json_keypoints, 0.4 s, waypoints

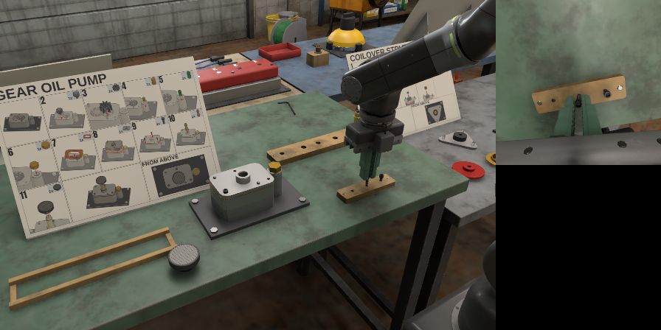R 415 2 889, 0 0 -100, -17 -99 0, 8. Camera -122 593 1401, 74 -40 -54, -49 -87 -3
{"arm": {"points": [414.0, 2.9, 1008.7, 416.9, 16.5, 888.6, 412.2, -11.6, 888.7]}}

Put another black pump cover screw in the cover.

{"arm": {"points": [424.4, 39.5, 1050.1, 420.6, 48.7, 930.1, 427.8, 30.0, 930.2]}}
